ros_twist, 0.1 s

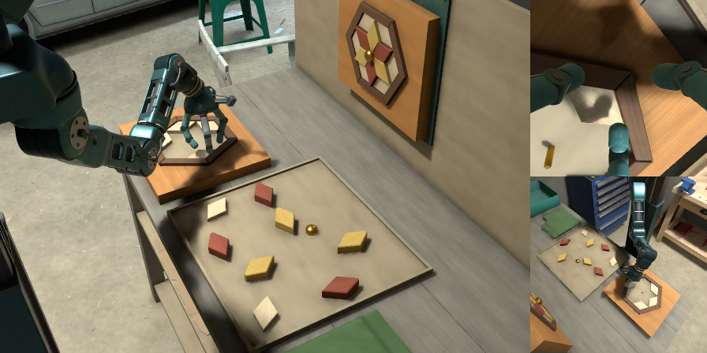R 466 322 92, -4 -26 -97, -96 -27 11, 61, tips 0 -39 152, 34 19 153, -33 19 152. Base. Camera 43 -1060 1098, 31 72 -62, 90 -43 -6

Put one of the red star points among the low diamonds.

twist: {linear: {x: 0.076, y: -0.188, z: -0.002}, angular: {x: 0.24, y: -0.17, z: -1.34}}
gripper: {position: 0.061}
thumb: {thumb_x: 0.000, thumb_y: 0.000, thumb_z: 0.000}
index: {index_x: 0.000, index_y: 0.000, index_z: 0.000}
middle: {middle_x: 0.000, middle_y: 0.000, middle_z: 0.000}
cmd_vel: {linear: {x: 0.000, y: 0.000}, angular: {z: 0.00}}
